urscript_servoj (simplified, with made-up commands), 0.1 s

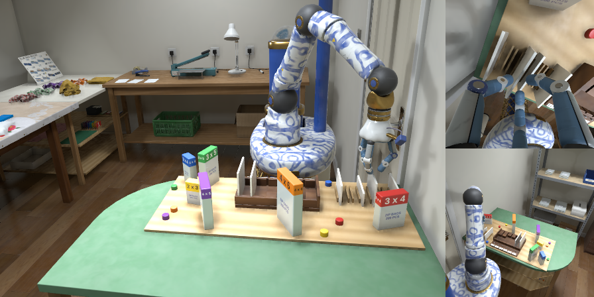R joints -30 24 8 99 -4 57 130, 429 274 110, 0 0 -100, 0 -100 0, 26, tips 0 -21 147, 18 10 146, -18 11 146. Torso joints 515. Base. Camera 1473 51 596, -91 -19 -38, -18 98 -5
servoj([-0.5260, 0.4202, 0.1447, 1.7339, -0.0731, 0.9948, 2.2722])
rq_move(209)
set_thumb([0.000, -0.021, 0.147])
set_index([0.018, 0.010, 0.146])
set_middle([-0.018, 0.011, 0.146])
set_torso([0.515])
set_base([0.000, 0.000, 0.0000])

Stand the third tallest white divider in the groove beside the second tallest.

servoj([-0.5240, 0.4230, 0.1440, 1.7416, -0.0725, 0.9831, 2.2692])
set_base([0.000, 0.000, -0.0001])
